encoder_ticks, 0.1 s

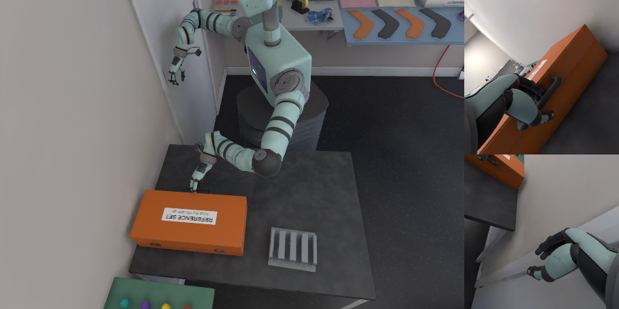R joints 60 75 -35 134 98 -90 71, 426 -181 222, 0 0 -100, 88 47 0, 24, tips 13 21 105, 18 57 105, 4 58 105. L joints 70 68 -85 120 64 -123 166, 501 324 80, 27 25 -93, -64 -67 -37, 21, tips 13 -25 104, 18 -60 105, 4 -56 105. Torso joints 244. Base. Camera 475 887 1010, -14 -58 -80, -94 33 -8
2730,2898,1646,3573,3166,1019,2856,24,13,21,105,18,57,105,4,58,105,2842,2822,1083,3419,2777,647,3935,21,13,-25,104,18,-60,105,4,-56,105,244,0,0,2048

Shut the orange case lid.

2731,2897,1645,3573,3166,1018,2856,24,13,21,105,18,57,105,4,58,105,2842,2824,1083,3419,2776,650,3933,20,13,-24,104,18,-56,106,3,-57,105,244,0,0,2048
